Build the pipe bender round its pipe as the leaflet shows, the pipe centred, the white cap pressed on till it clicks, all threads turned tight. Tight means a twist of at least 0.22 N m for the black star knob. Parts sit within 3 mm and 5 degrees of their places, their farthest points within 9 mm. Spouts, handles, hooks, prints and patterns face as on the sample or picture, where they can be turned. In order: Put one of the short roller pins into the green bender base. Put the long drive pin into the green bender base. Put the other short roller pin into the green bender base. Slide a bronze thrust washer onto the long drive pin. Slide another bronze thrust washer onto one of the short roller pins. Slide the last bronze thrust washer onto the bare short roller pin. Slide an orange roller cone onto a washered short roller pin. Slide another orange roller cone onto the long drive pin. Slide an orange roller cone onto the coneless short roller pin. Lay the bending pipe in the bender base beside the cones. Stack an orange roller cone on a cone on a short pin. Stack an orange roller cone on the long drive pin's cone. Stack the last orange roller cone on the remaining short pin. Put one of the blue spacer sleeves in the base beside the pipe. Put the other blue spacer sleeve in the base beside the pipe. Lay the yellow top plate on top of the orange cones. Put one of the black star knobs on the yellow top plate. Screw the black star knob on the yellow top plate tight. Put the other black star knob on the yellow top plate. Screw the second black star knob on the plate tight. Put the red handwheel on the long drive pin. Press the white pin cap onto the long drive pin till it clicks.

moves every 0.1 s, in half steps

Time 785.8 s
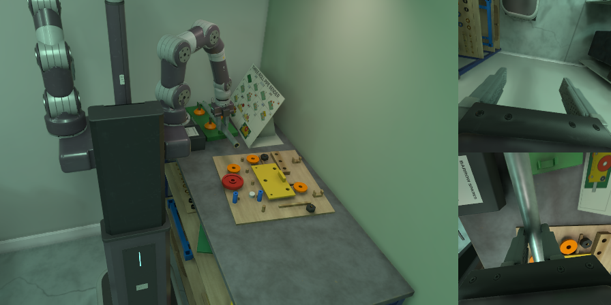C535 R511732637507600506591491541027e486615608 L341677619500600500405500467094e363585564

R459498612501490507500
R469500613500494506500
R474504613500498506500
R480508616499500504500
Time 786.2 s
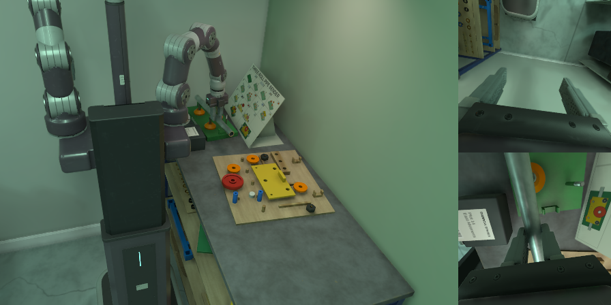C535 R503733659503600503588496547027e484622622 L341677619500600500405500467094e363585564

R484512615500502503500
R490520609500506503500
R493528600500506503500
R494534576501504501500
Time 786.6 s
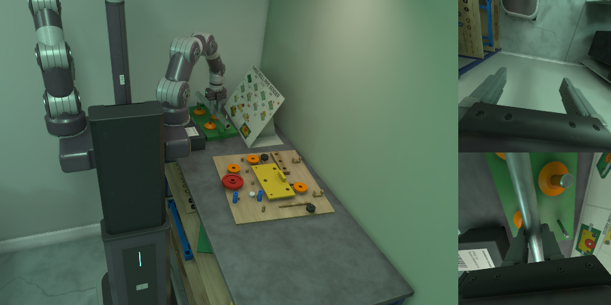C535 R500739685500600498590500543027e483636636 L341677619500600500405500467094e363585564

R496534547503502500500
R496518521
R499502507
hold
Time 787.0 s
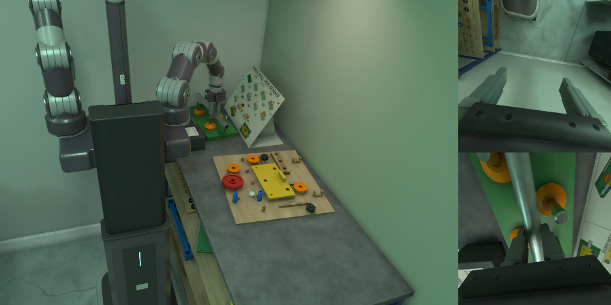C535 R500744692501600499591500542027e483644641 L341677619500600500405500467094e363585563

hold
hold
hold
R497492500503502500500
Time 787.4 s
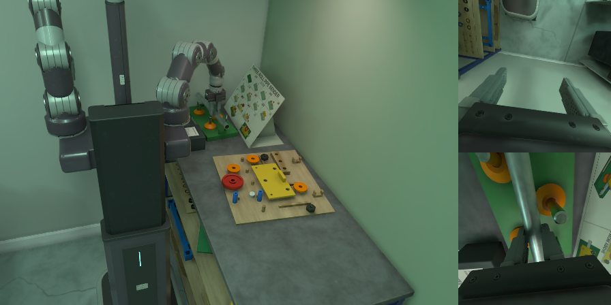C535 R500744692501600499591500542027e483644641 L341677619500600500405500467094e363585564

hold
hold
R500494497501498501500
R499494499
